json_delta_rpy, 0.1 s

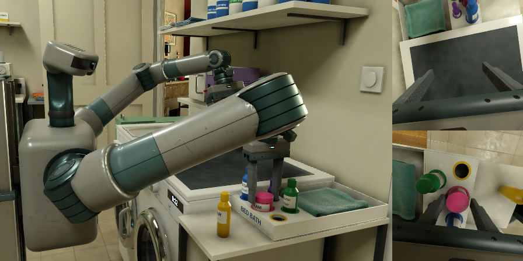R 579 -173 76, 0 -1 -100, -100 -1 0, 67. L 640 120 216, 14 -29 -94, -99 -1 -15, 128. Base. Camera 23 -977 452, 38 90 -19, 92 -39 3

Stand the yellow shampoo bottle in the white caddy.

{"right": {"position": {"x": -0.2, "y": 0.6, "z": 14.3}}}
